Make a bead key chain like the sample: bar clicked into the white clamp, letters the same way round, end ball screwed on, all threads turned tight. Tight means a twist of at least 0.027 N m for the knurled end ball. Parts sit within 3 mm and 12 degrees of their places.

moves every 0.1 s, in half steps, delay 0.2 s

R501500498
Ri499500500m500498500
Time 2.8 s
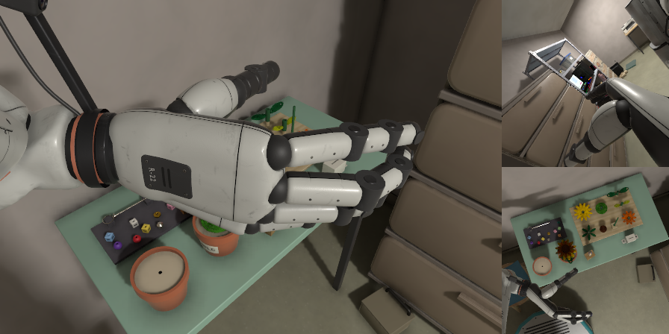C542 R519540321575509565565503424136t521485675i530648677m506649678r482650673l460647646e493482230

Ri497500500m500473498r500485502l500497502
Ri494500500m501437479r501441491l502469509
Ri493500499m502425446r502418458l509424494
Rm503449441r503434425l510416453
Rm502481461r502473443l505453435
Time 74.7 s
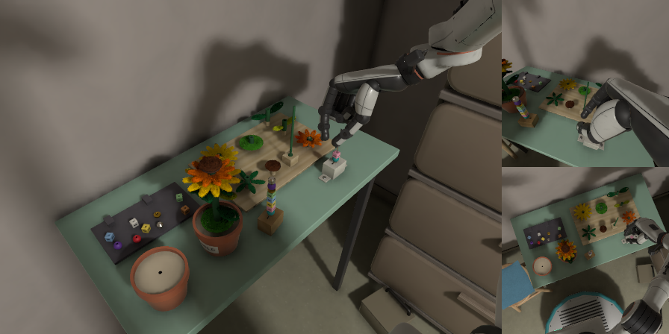C542 R545613405465588468432500573000t522551676i523583677m509562603r486557592l470556583e569503320

R416488436502482501500
R409498448502482501500
R403508461501482503500
R400520479499480502500
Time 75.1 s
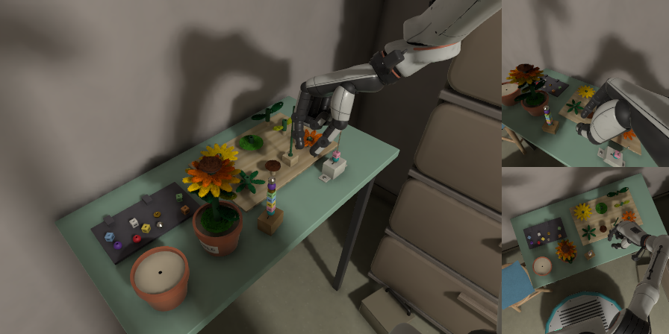C542 R528608390471590467423498564003t521548676i523584678m509562605r486557594l470556585e560494311

R401526497499482502500
R399534507499484502500
R401536513499486502500
R402538511498486504500
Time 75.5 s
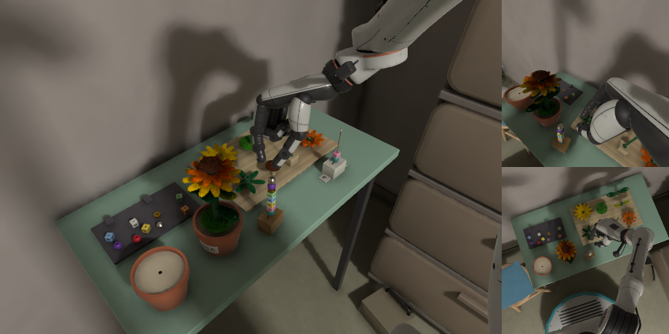C542 R508612385476590463415498552003t521548676i523584678m509562605r486557594l470556585e552495313

R401540508498486504500
R402538500499484502500
R402536491499484502500
R405532479497486501500
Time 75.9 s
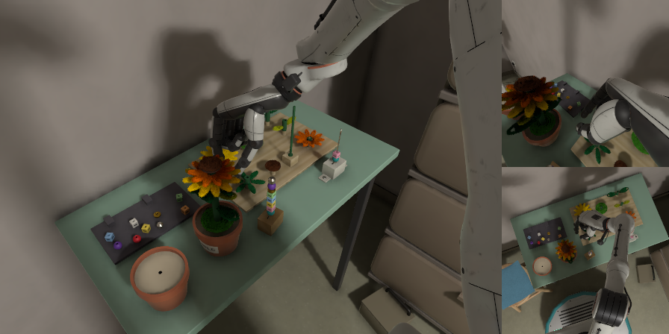C542 R486620388480589459409499542003t521548676i523584678m509562605r486557594l470556585e543503323

R410528471497486503500
R422524465497486503500
R434520461497490501500
R445516461499492502500
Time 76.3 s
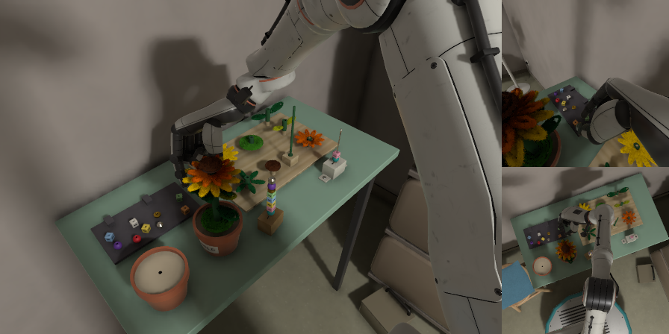C542 R466627384486588454404500529003t521548676i523584678m509562605r486557594l470556585e532511328

R455512463499492502500
R468510469499494502500
R478506475499496502500
R488502486
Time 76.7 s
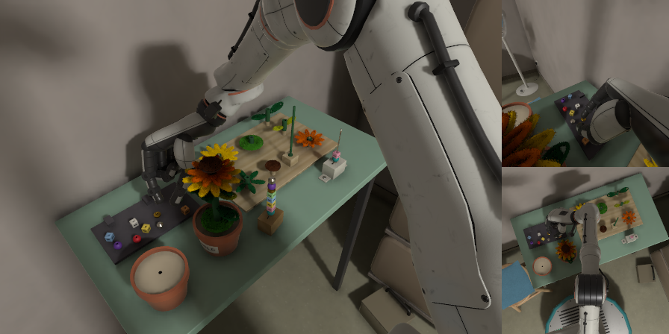C542 R454631376490587452402501522003t521548676i523584678m509562605r486557594l470556585e525514328

hold
hold
hold
hold
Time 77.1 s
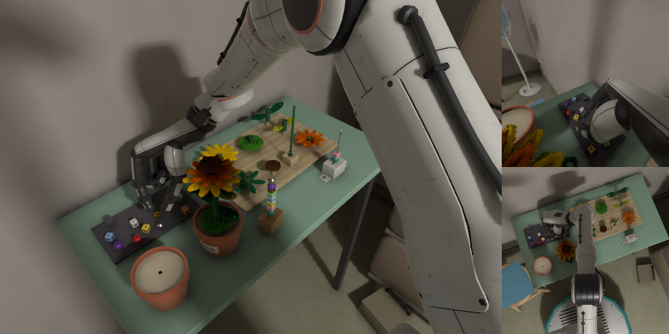C542 R451632372490587451402500520003t521548676i523584678m509562605r486557594l470556585e523515327

hold
R503500499
hold
R503498499
hold
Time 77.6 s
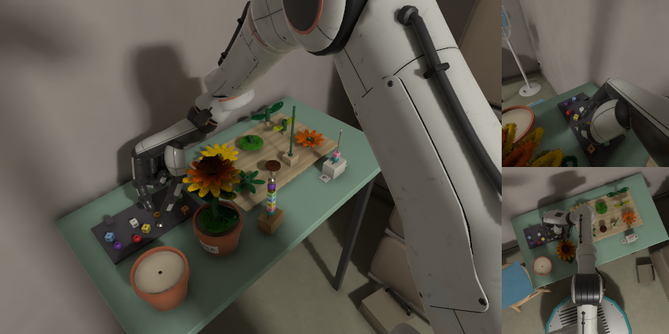C542 R451632373490587451402500520003t521548676i523584678m509562605r486557594l470556585e523515327

hold
R493502491
R485504483
R478508475
R474508474500502500500
R474510474
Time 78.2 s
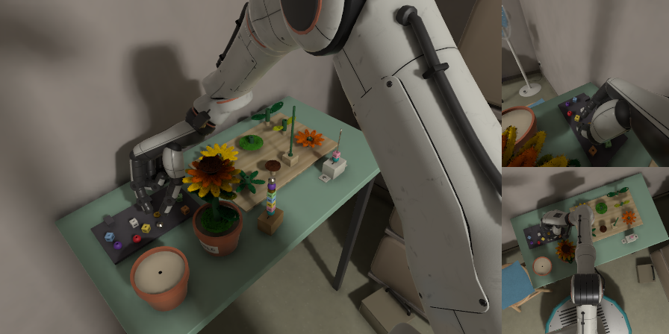C542 R449633371490587451402500520003t521548676i523584678m509562605r486557594l470556585e522515327

R479510478
R485516483
R493522491
R497522497
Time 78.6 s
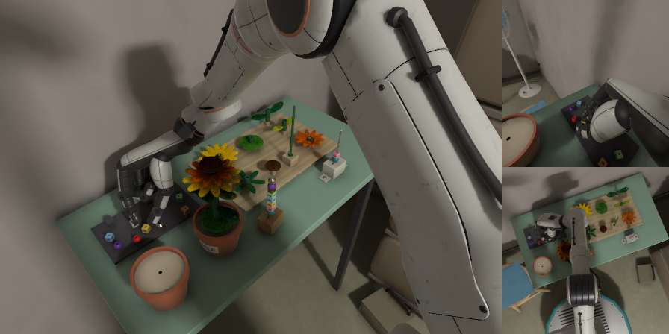C542 R444635366490587451402500520003t521548676i523584678m509562605r486557594l470556585e519514325

R499516502
R501508507
R505504509
R504502506
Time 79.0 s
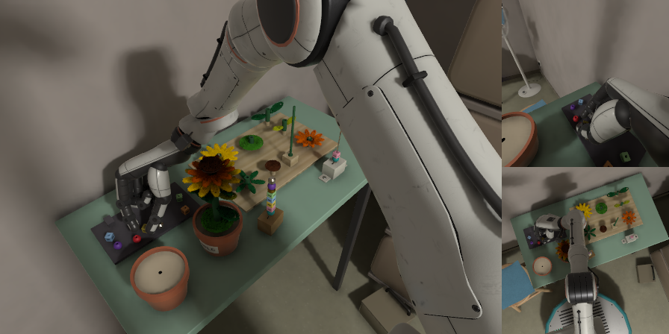C542 R442640365490587451402500521003t521548676i523584678m509562605r486557594l470556585e518517327

R503502503
hold
hold
Rt499502500i500497500
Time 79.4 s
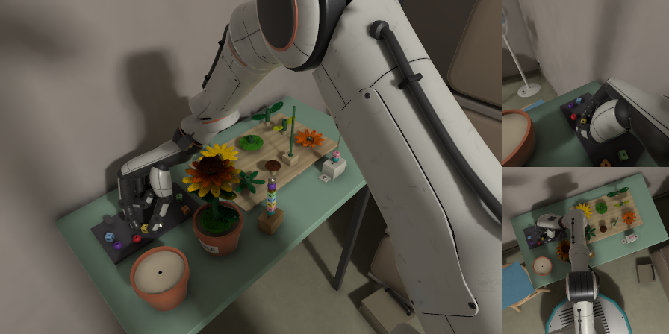C542 R443641367490586451402500521003t522548676i523584678m509562605r486557594l470556585e518518328

Rt499504500i500495500
Ri501495500
Rt499502499i500498499
Rt499506498i501494498m500500498r500500498l500500498
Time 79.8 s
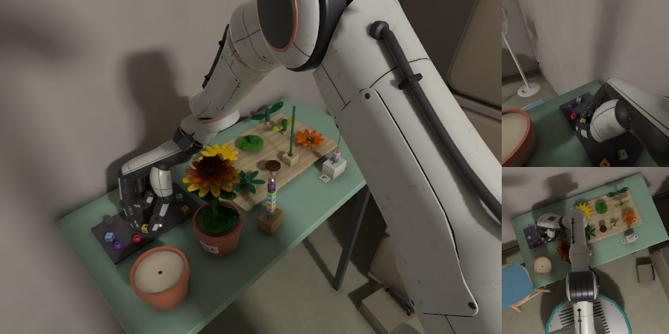C542 R443641367490587451402500521002t523549677i522582679m509562605r486557594l470556585e518518328

Rt499509497i501491497m500499495r500500496l501500496
Rt500510497r500500496
Rt500511497i502491497m500500495r500500496l501501496
Rt500510497m500500495r500500496l501501496
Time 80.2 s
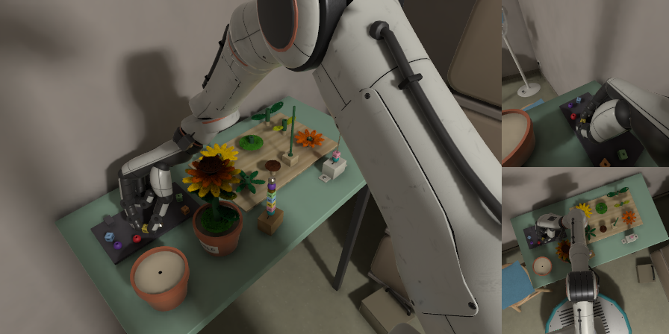C542 R443641367490587451402500521000t523549676i523580678m509562603r486557592l470556583e518518328

Rm500500496r500500496
Ri501491497m500500496r500501496l500501497
R501500498t500507498i501493498
Rt500502499i500498499m500500501r500500501l500500501
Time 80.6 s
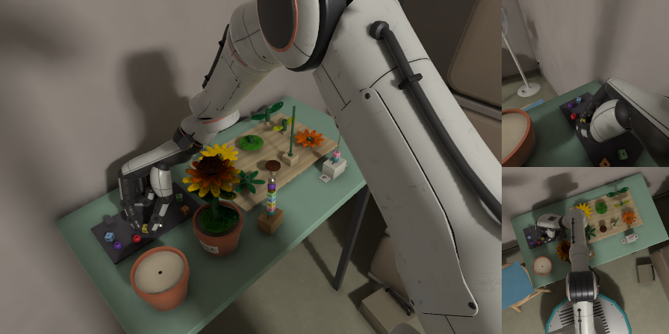C542 R443641367490587451402500521000t523550676i524580678m509562597r486557586l470557578e518518328

Rt500499500i500501500
Rt500499500i500501500m500500502
Rt500498500r500500501
R501502498
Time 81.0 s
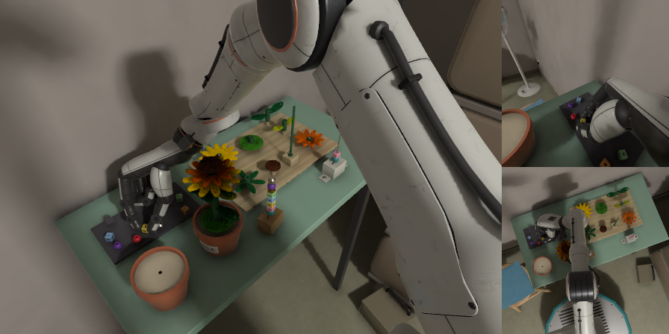C542 R443641367490587451402500521001t523549676i523582678m509562596r487557586l470557577e518518328

Rt498500500i499498499m500500508r499500507l500498507
R501504498t499504499i500495498m500500507r499500505l500499505
Rt499508498i501491497m500501500r499501499l501500500
Rt499509498i501491498m500500495r500500496l501501496
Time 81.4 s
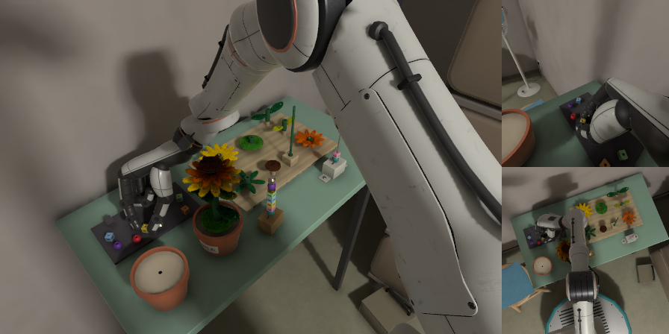C542 R443641367490587451402500521002t523548676i523582678m509561602r486557591l470556582e518518328

Ri501492498r500500496
R501502498m500500496r500501496l501501497
Rm500500496r500501496l501501497
Rm500500496r500501496l500501497
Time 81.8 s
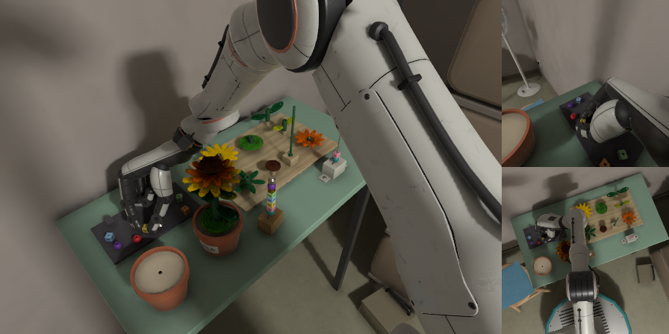C542 R443641367490587451402500521000t523549676i523580678m509562599r486557587l470557579e518519328

Rt498509498m500500496r500501496l500501497
R502500496m500500496r500501496l500501497
R502490496m500500496l500501497
R504474500m500501497r499502498
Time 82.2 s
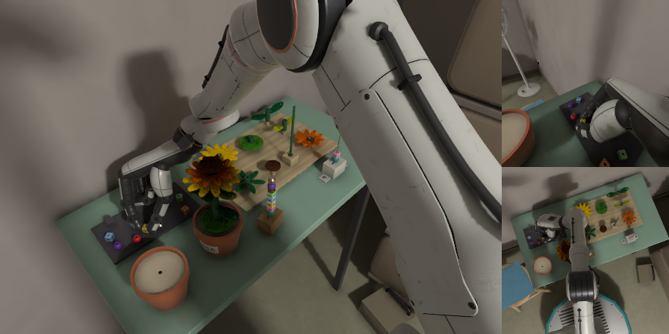C542 R443641367490587451402500521001t523549676i523580678m509562593r486559582l469558575e518519328

R518456514500502500500t500508498i501494498m500502498
R538444529499506502500t501505499i501497499m500501499
R557446544501508503500t501504499m500500502r500500501l501499502
R571452552501510503500t501505498i500495498m500499502r500500502
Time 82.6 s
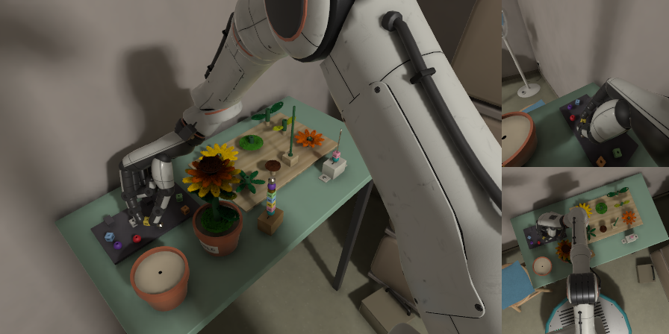C542 R446635369489587451402500522001t521550676i523580678m509564590r486560580l469559572e519516326

R580454558499510502500t501506498i500494498r500500501
R582458557499510502500t501507498i501493498m500500499r500501499l500501499
R585458556500512500500t501508498i501492498
R584458553500512500500t501509497i501491497m500501498r500501498
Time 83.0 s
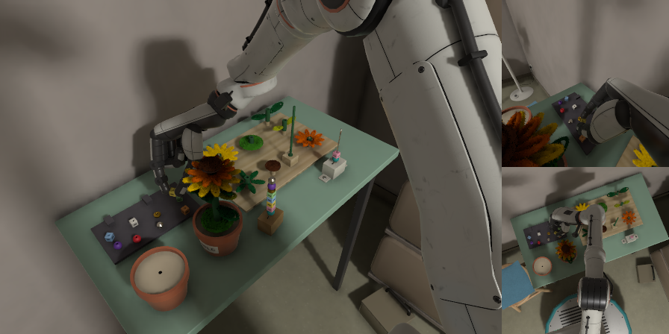C542 R461624381483587453404498530001t521550676i523581678m509563591r486560582l469558574e529510326

R583456550500510500500
R585456547501510498500
R587454541501512498500t501510498
R589452536500512500500
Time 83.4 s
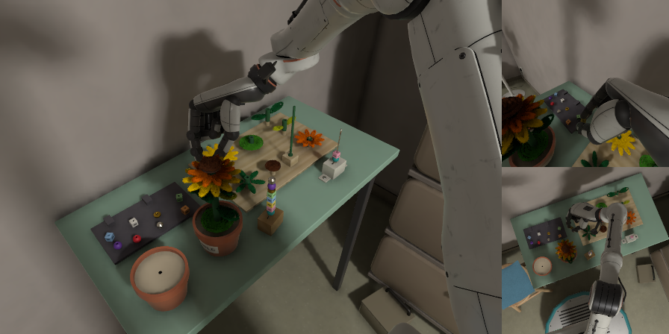C542 R479615392478587455408497538001t521550676i523580678m510564589r486561580l469559573e539508327

R593450531498512499500
R593454526499512497500
R594456525499514497500
R597460522499514497500
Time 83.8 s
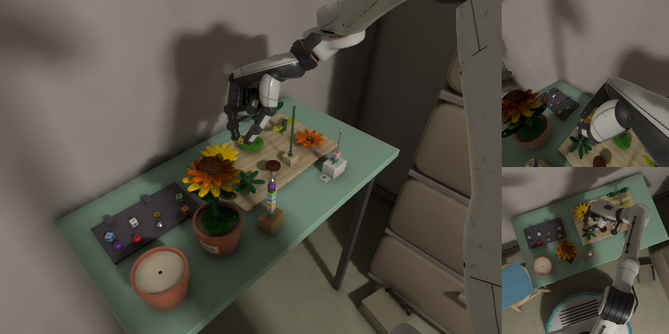C542 R498605400474587457412497547001t521550676i523580678m510564589r486561580l469559573e548505325

R598468520498514499500t502508498i501492498
R600476521498516499500t502509497i501491497
R604486522499516497500
R601496523499516497500
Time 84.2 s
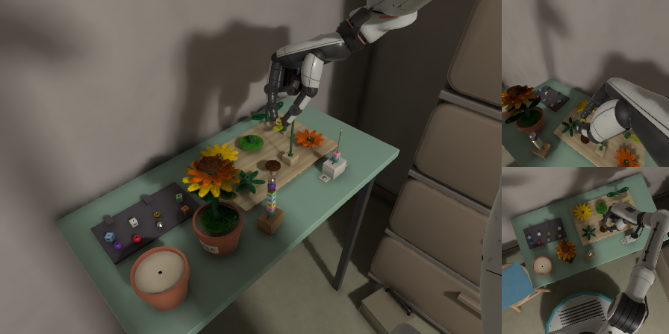C542 R520598406469586460418497557001t522550676i523581678m510564589r486561580l469559573e557502322

R594506520499516497500t501510497
R585512519499514497500
R574520514499512497500
R563526511499510497500
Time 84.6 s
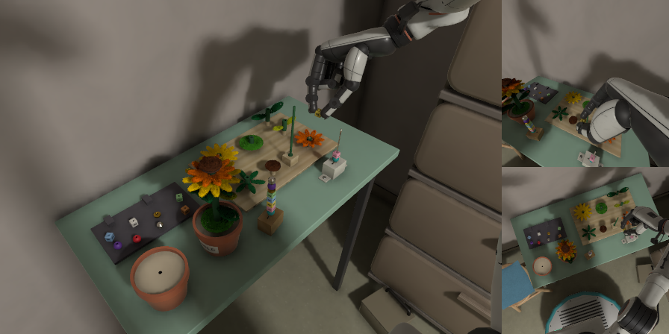C542 R541597411465586464426499567001t522550676i523580678m510564589r486561580l469559573e566504323

R543528507499508497500t501509498i501493498
R526528505t501508498
R513524501501502498500t501509498
R503518499t501505499i501495499
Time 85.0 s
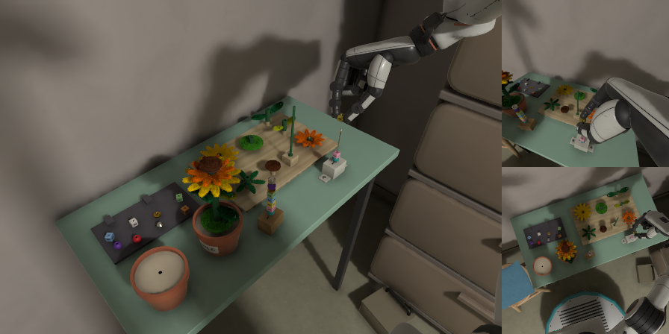C542 R553603413463586465431500572001t522550676i523581678m510564589r486561580l469559573e572508325

R499508497t501504499i501496499m500499502r500500501l501499501
Rm500499503r500499503l501499502
Rm500499504l501499503
Rr500499502
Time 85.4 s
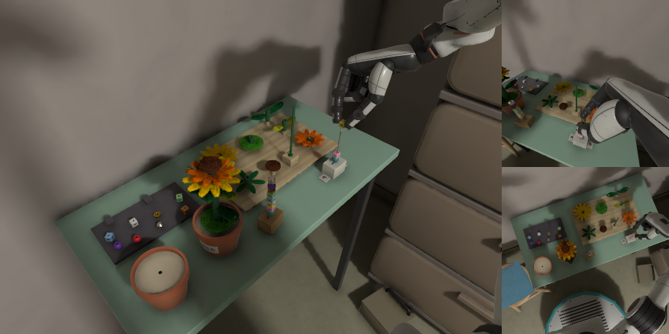C542 R554607414463586465431500573001t522550676i523581679m510564591r486561581l469559573e573510326

Ri500496499m500500502
hold
R497498497
hold
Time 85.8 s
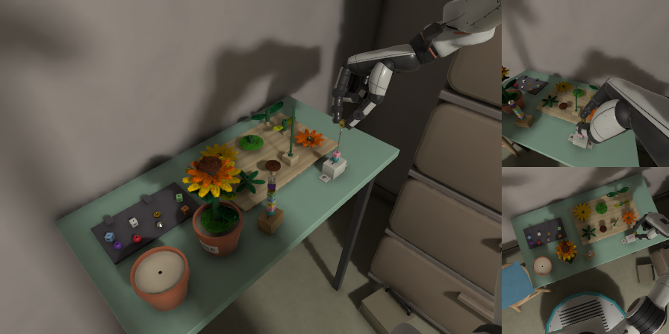C542 R554607414464586465431500573001t522550676i523582679m510563594r486559583l469558576e573510326

hold
hold
R498498499
R498502499
R497504497
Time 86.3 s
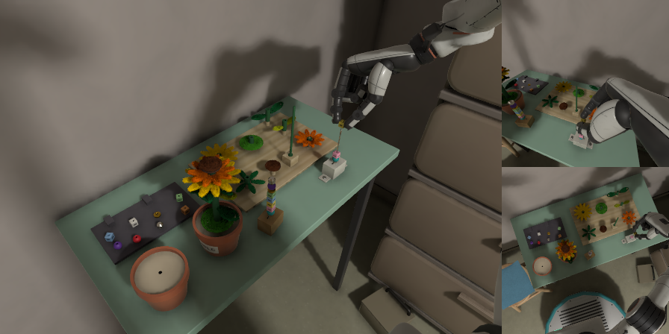C542 R554607414464587465431500573001t522550676i522582679m510563594r486559583l469558576e573510326

R500506496
R499504497
R499502497
R499502497
